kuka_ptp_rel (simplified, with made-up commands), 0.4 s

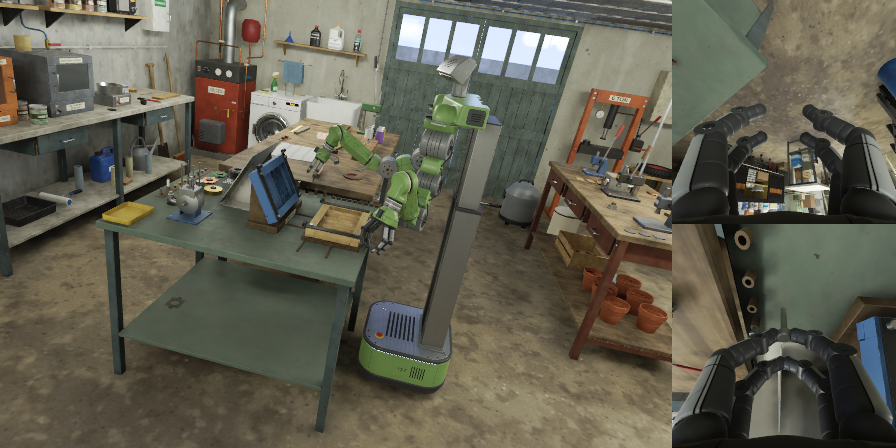R joints -3 14 40 68 142 118 46, 663 -164 136, 43 5 -90, -12 99 0, 8, tips 19 -11 145, 18 13 146, -18 4 144, -18 -4 145. L joints 75 -2 36 104 128 152 8, 241 619 159, 27 33 -90, -76 65 1, 40, tips 19 28 146, 18 -28 146, -18 -28 146, -18 28 146. Torso joints 684. Base. Camera 161 2053 833, 14 -91 -39, -97 -21 14

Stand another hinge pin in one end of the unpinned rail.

R: PTP_REL {A1 -9.33, A2 -9.62, A3 6.16, A4 7.95, A5 -3.82, A6 7.16, A7 -4.89}
R: GRIP(0.0)
L: PTP_REL {A1 -0.09, A2 0.00, A3 -0.01, A4 0.01, A5 -0.05, A6 -0.02, A7 0.06}
L: GRIP(39.7)
